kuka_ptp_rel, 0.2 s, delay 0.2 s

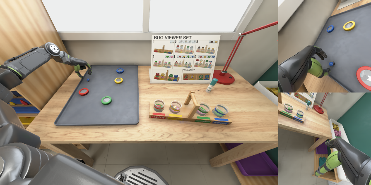R joints -36 58 99 132 94 -115 16, 194 -466 919, 0 0 -100, 99 -14 0, 96, tips 15 -12 123, 21 106 124, 4 106 125, -13 107 122, -28 104 102. L joints 92 77 -91 63 111 -59 -36, 510 565 791, 1 1 -100, -95 30 -1, 39, tips 15 -20 124, 23 -74 125, 6 -74 125, -10 -40 66, -21 -39 59. Torso joints 220. Base. Head 20 45. Camera 96 28 1192, 67 24 -71, 34 -94 0

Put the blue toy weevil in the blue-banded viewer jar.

L: PTP_REL {A1 -0.60, A2 -0.03, A3 0.17, A4 -0.26, A5 0.98, A6 0.11, A7 -1.27}
L: GRIP(39.5)
